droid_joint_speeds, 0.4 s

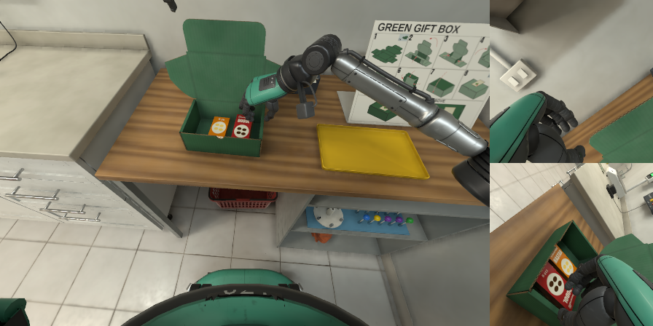R joints 68 38 -61 101 74 -64 -34, 529 -40 123, 28 -4 -96, 14 99 -1, 27, tips 15 26 125, 21 68 125, 4 68 125, -12 68 122, -27 70 109. L joints 98 39 -66 87 58 -75 38, 652 150 350, 24 -3 -97, -96 11 -24, 29, tips 15 -25 124, 21 -68 126, 4 -69 125, -12 -70 122, -27 -71 109. Torso joints 258. Base. Head 0 49. Camera 124 0 480, 57 0 -82, 0 -100 0

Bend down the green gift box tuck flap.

[-0.10, 0.22, 0.00, 0.31, -0.22, 0.14, 0.09, 0.72, 0.000, 0.000, 0.000, 0.000, 0.000, 0.000, 0.000, 0.000, 0.000, 0.000, 0.000, 0.000, 0.000, 0.000, 0.000, 0.07, -0.39, -0.16, -0.12, -0.16, -0.05, 0.30, 0.70, 0.000, 0.000, 0.000, 0.000, 0.000, 0.000, 0.000, 0.000, 0.000, 0.000, 0.000, 0.000, 0.000, 0.000, 0.000, -0.002, 0.000, 0.000, 0.000, 0.00, 0.00]
